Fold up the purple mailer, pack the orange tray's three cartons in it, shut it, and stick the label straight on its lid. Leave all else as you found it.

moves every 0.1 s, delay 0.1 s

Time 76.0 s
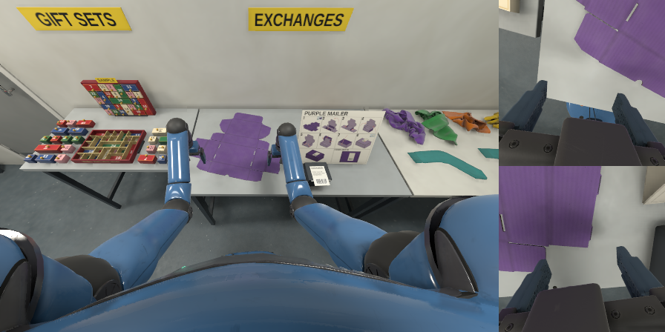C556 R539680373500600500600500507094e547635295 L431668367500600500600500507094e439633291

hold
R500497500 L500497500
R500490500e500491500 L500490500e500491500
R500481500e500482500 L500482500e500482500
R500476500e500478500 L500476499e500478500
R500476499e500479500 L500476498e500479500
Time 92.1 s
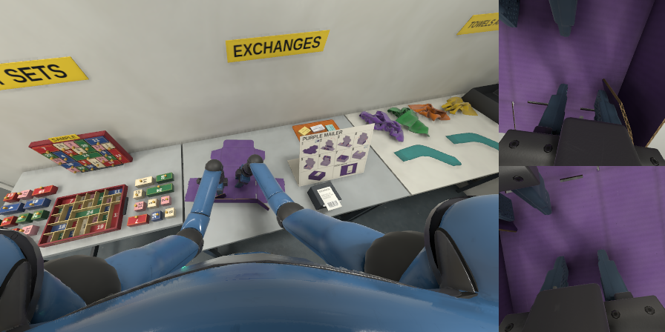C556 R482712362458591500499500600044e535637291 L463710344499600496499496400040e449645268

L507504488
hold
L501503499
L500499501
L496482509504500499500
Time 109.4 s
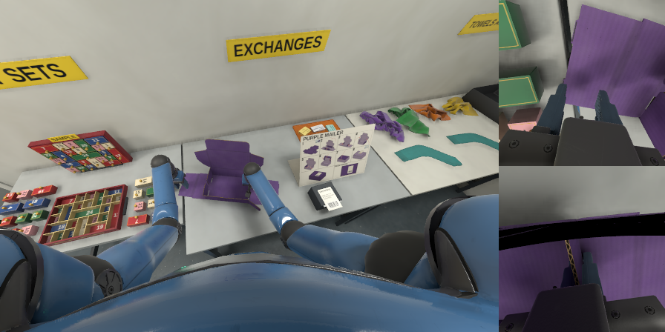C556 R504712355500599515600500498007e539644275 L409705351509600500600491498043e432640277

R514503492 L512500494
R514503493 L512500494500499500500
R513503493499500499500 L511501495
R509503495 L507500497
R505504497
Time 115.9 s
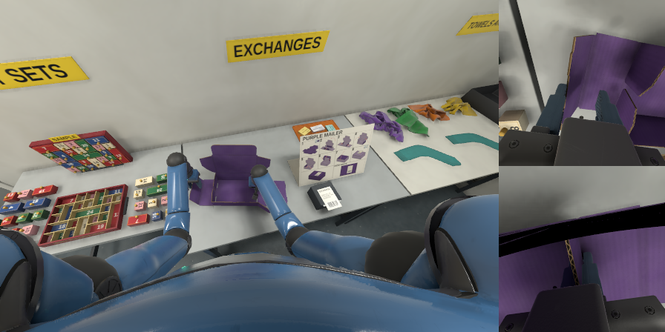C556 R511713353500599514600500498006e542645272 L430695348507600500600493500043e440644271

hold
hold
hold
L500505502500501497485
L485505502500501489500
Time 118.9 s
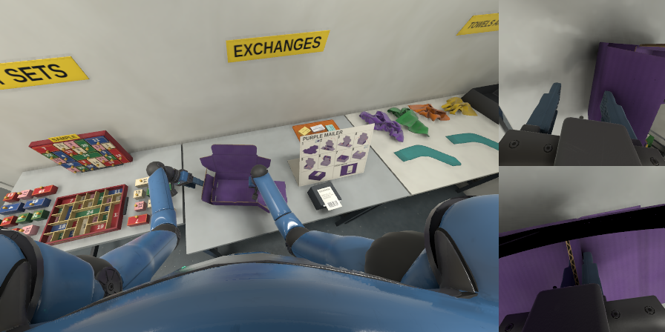C556 R511713353500599514600500497007e542645272 L434696352559580510581442491059e431642274

L528488511505500500500
L533491511505499500500
L535495510505499501500
L535500508504499504500
L527505506503498509500
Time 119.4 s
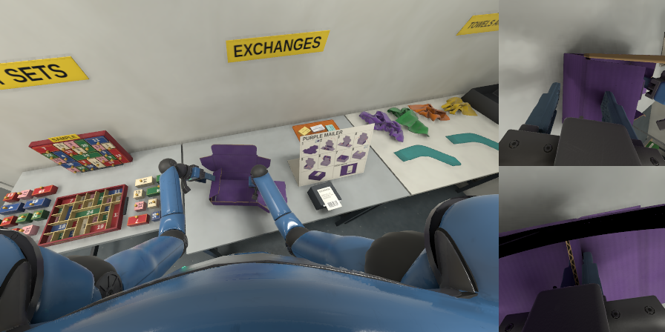C556 R511713353500599514600500497007e542645272 L451691356556581518583446486059e438645269

L518508504503496514497
L512510503504495517500
L507512503504495517495
L503514503503495517500
L501515503503495517500
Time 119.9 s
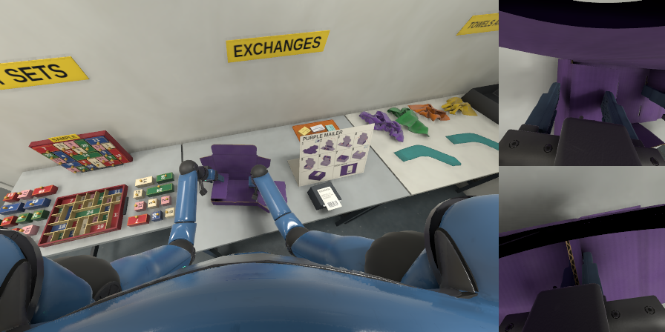C556 R511713353500599514600500497007e542645272 L457696357528592528596474491055e444647262

L500517504505494517500
L499519504506494516485
L496521505506496512500
L494523505505498507479
L491522505503498504500
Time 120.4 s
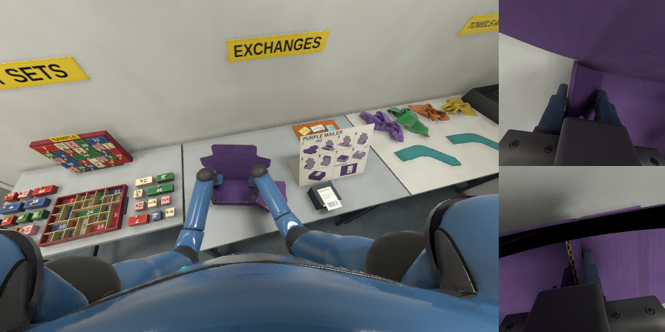C556 R511713353500599514600500497007e542645273 L455705359501592539600499498031e447648257

L492519504502499501490
L494516503500500500490
L495512502499499500476
hold
hold
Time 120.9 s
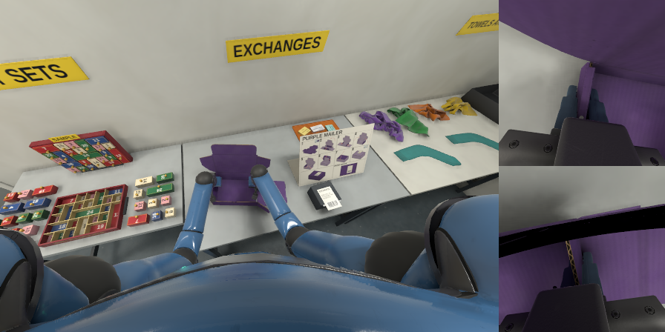C556 R511713353500599514600500497007e542645273 L453708360502591541600499499015e446648257

hold
L499508502
L499508502499500501500
hold
hold
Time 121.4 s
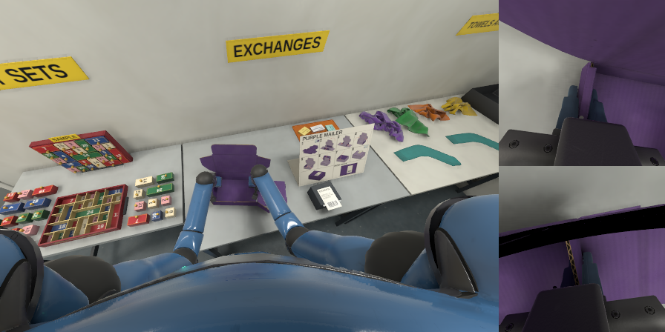C556 R511713353500599514600500497007e542645273 L453708360501591541600500499014e446648257

hold
hold
hold
hold
hold
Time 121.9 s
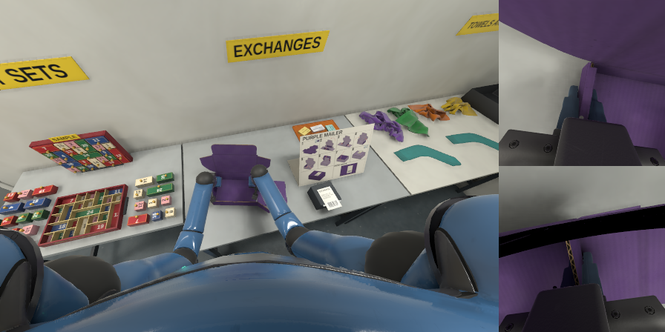C556 R511713353500599514600500497007e542645273 L453708360501591541600500498013e446648257

hold
hold
hold
hold
L500513502499499500507
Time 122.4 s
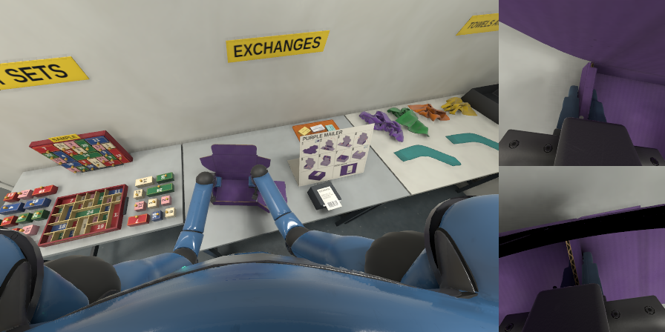C556 R511713353500599514600500497007e542645273 L453708360500591541600500498013e446648257

L500519502
L500523502
L500526501499499500507
L500522502
L500524502
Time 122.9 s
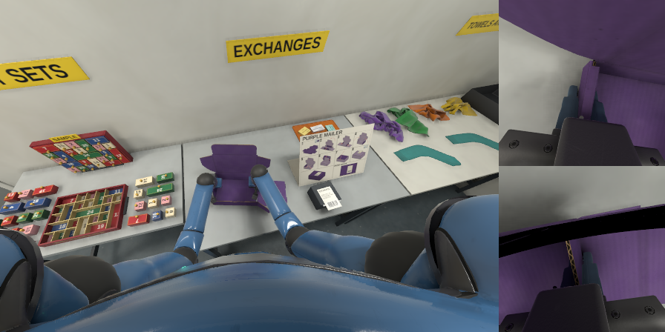C556 R511713354500599514600500497007e542645274 L452711360500591541600500499014e446648258

L500523502
hold
R499503504499500500500 L499503504499500500500
hold
R500503504
